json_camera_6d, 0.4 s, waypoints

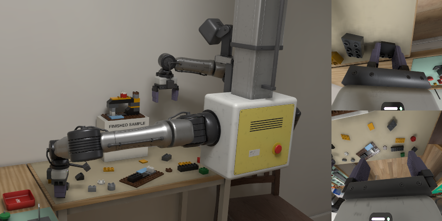R -3 -56 1965, -5 97 24, 85 -9 52, 94. L -405 312 1615, -5 97 24, 11 25 -96, 31. Base. Camera 734, 5 -97 -24
{"right": {"position": [-0.003, -0.056, 1.965], "rotation": [-0.523, -0.233, 0.820, 0.851, -0.086, 0.518], "gripper": 0.094}, "left": {"position": [-0.405, 0.312, 1.615], "rotation": [0.992, 0.019, 0.122, 0.113, 0.246, -0.963], "gripper": 0.031}, "base": [0.000, 0.000, 0.000]}

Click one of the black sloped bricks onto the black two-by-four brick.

{"right": {"position": [-0.003, -0.056, 1.965], "rotation": [-0.523, -0.233, 0.820, 0.851, -0.086, 0.518], "gripper": 0.094}, "left": {"position": [-0.398, 0.301, 1.615], "rotation": [0.990, 0.014, 0.139, 0.131, 0.246, -0.960], "gripper": 0.000}, "base": [0.000, 0.000, 0.000]}
